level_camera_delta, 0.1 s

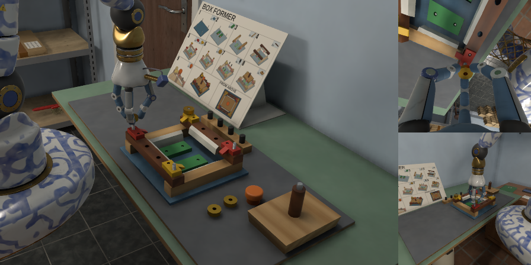R -146 490 898, 0 100 0, -87 0 -49, 22, tips 0 -17 146, 16 10 146, -18 10 146. Base. Camera 609, 2 51 86, 100 -3 0

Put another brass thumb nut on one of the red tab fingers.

R502504500500500501485t500514493i480491489m520489489
